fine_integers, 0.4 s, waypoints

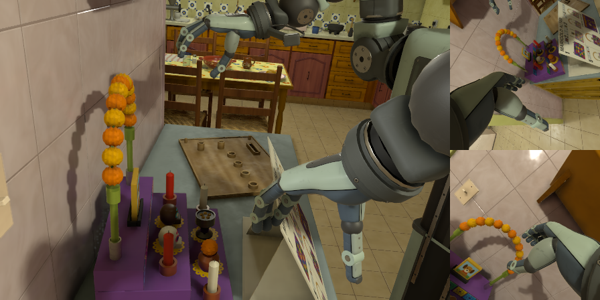R 510 -206 463, 47 -16 -87, 83 -25 50, 55, tips 12 6 104, 17 73 106, 3 74 105, -11 74 102. L 546 204 377, 0 0 -100, -28 96 0, 81, tips 13 10 103, 18 -89 104, 3 -89 105, -11 -90 102. Base. Camera 770 446 614, -41 -81 -41, -91 41 8
51027,-20578,46333,21617,15938,4142,5527,1214,561,10436,1749,7336,10568,285,7360,10507,-1086,7429,10212,54633,20428,37714,4463,-31092,76,8060,1260,1028,10332,1775,-8899,10427,337,-8948,10526,-1056,-9014,10209,0,0,0

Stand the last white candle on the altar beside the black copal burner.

done
